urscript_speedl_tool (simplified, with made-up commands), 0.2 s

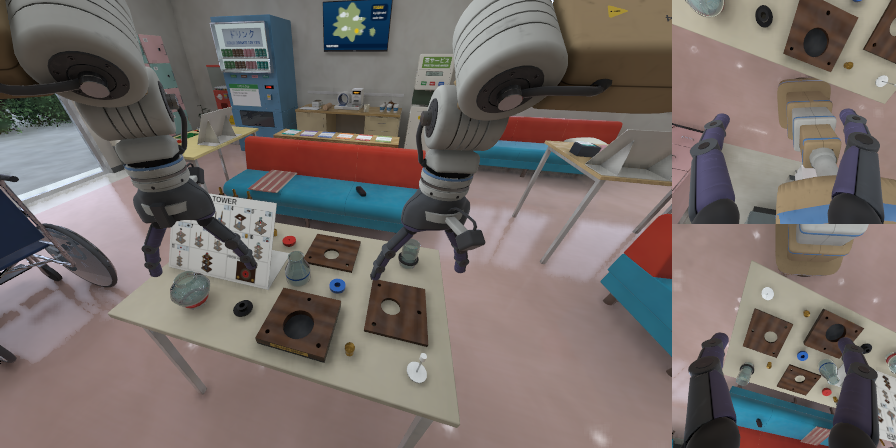R 140 290 276, 0 100 0, -99 0 -11, 126, tips 0 -74 146, 0 74 147. L -215 275 269, 0 100 0, 99 0 11, 126, tips 0 75 146, 0 -74 147. Base. Head -6 35. Camera 660, 0 58 81, 100 0 0

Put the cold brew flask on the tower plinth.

right: speedl(in_tool([-0.003, -0.001, 0.001, 0.00, 0.00, 0.00]), a=5)
right: rq_move(0)
right: set_thumb([0.000, 0.000, 0.000])
right: set_index([0.000, 0.000, 0.000])
left: speedl(in_tool([0.003, 0.001, 0.001, 0.00, 0.00, 0.00]), a=5)
left: rq_move(0)
left: set_thumb([0.000, 0.000, 0.000])
left: set_index([0.000, 0.000, 0.000])
set_base([0.179, 0.069, -0.20])
set_head([0.00, 0.00])
